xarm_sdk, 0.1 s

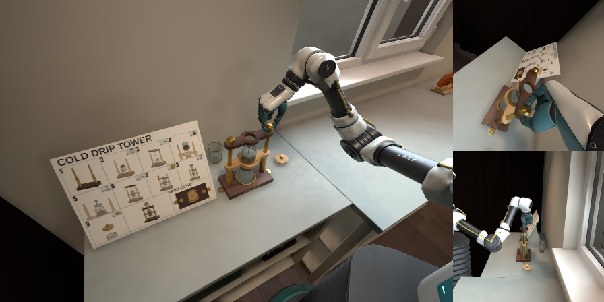R 491 -355 252, 0 0 -100, 67 74 0, 10, tips 13 29 125, 17 63 126, 6 45 70, -10 41 63, -21 41 56. Base. Camera 369 200 662, 33 -64 -69, -89 -46 1
arm.set_servo_cartesian([491.3, -355.1, 251.7, 179.9, 0.1, 138.1])
arm.set_gripper_position(87)
arm.move_thumb(13.4, 29.1, 124.8)
arm.move_index(17.0, 63.0, 125.9)
arm.move_middle(6.5, 44.8, 69.6)
arm.move_ring(-9.8, 41.3, 62.5)
arm.move_little(-21.1, 41.0, 56.1)
base.move(0.0, 0.0, 0.0)

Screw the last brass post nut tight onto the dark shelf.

arm.set_servo_cartesian([490.8, -355.0, 251.9, 179.9, 0.1, 138.1])
arm.set_gripper_position(88)
arm.move_thumb(15.2, 27.7, 124.3)
arm.move_index(15.2, 65.5, 125.4)
arm.move_middle(6.5, 44.7, 68.9)
arm.move_ring(-9.9, 41.3, 61.8)
arm.move_little(-21.2, 41.0, 55.7)
base.move(0.2, -0.1, 0.0)
